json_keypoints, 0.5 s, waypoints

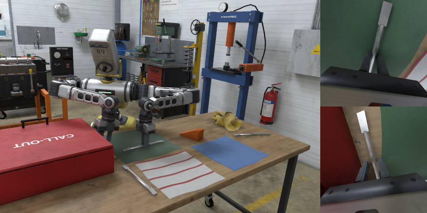R 416 91 28, 14 -14 -98, -69 69 -19, 28. L 352 281 16, 0 0 -100, 75 67 0, 18. Base. Camera 1539 465 573, -95 -9 -28, -11 99 5
{"right": {"points": [399.9, 107.7, 145.9, 432.8, 74.7, 32.7, 399.5, 108.0, 23.5]}, "left": {"points": [351.6, 281.5, 136.3, 366.2, 294.2, 16.3, 337.5, 268.6, 16.3]}, "base": [0.0, 0.0, 0.000]}

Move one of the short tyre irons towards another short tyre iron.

{"right": {"points": [400.6, 106.2, 135.0, 433.5, 73.4, 21.8, 400.2, 106.6, 12.6]}, "left": {"points": [351.5, 281.4, 137.0, 359.2, 288.0, 17.0, 344.3, 274.7, 17.0]}, "base": [-0.2, 0.0, 0.000]}
